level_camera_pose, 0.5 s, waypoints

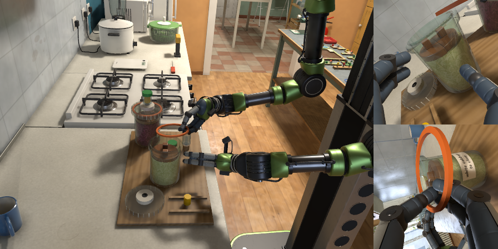R 24 604 951, -66 38 -65, 27 92 27, 0, tips 0 -5 145, 12 5 146, -12 5 146. L 52 642 825, -96 11 25, 27 62 74, 66, tips 0 42 145, 12 -41 147, -12 -42 147. Base. Camera 774, 3 53 85, 100 -6 0
R506651488434538435527592527000t500500500i500500500m500500500 L513661456404511525527562574066t500500500i500500500m500500500 B500500500

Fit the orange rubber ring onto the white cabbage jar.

Rt500501499i500499499m500498499 L511650453414529542531595499024t500477500i500522500m500522500
